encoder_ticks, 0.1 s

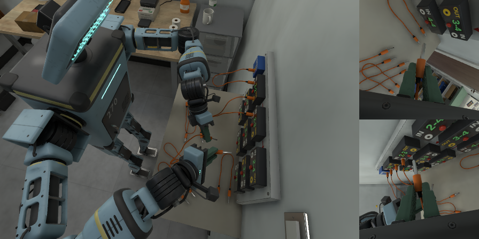R joints 115 62 -93 110 106 -38 55, 518 -182 366, 53 68 -50, 11 -64 -76, 12. L joints 100 14 -81 96 70 -66 119, 498 -89 265, 41 -47 -78, 43 -66 62, 13. Torso joints 512. Base. Camera 449 -366 896, -10 46 -88, 98 22 0
3358,2754,990,3301,3258,1611,2676,12,3181,2209,1121,3136,2845,1293,3407,13,512,0,0,2048

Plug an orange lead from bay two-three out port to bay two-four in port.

3348,2761,959,3337,3158,1682,2802,0,3219,2241,1105,3173,2814,1300,3359,0,511,0,0,2048
